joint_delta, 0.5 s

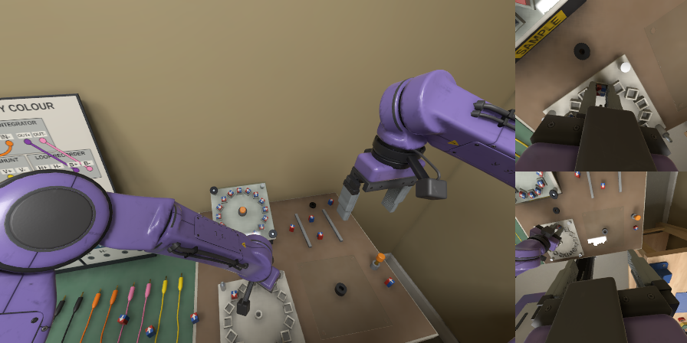R joints 150 72 64 121 -5 -139 103, 360 -290 341, 0 0 -100, 0 -100 0, 94. L joints 126 -12 46 105 -60 -35 60, 391 -88 34, 16 -16 -97, -71 -70 0, 21. Torso joints 782. Base. Camera 135 -18 651, 77 -16 -62, -20 -98 0

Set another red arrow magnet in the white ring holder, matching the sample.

R499498500499499502499500 L531576495531558456470510 B500500500
